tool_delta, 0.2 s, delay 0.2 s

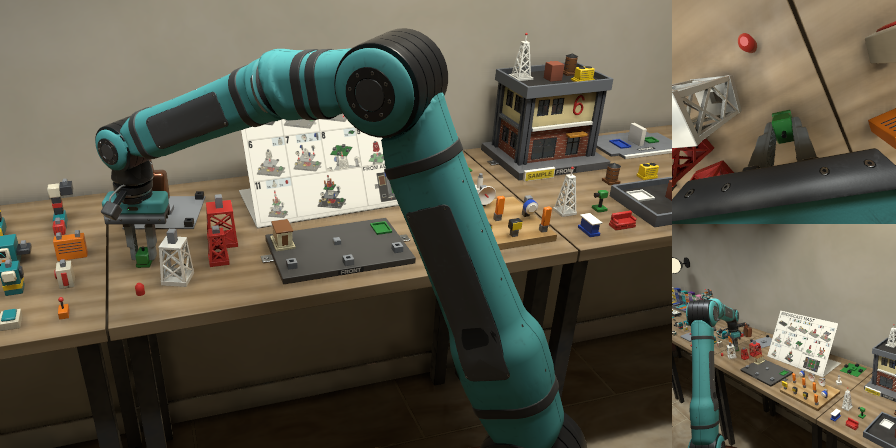R -371 683 1140, 0 100 0, -100 0 -1, 23. Camera 707, 0 48 88, 100 0 0

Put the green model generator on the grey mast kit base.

R494471429500500497489
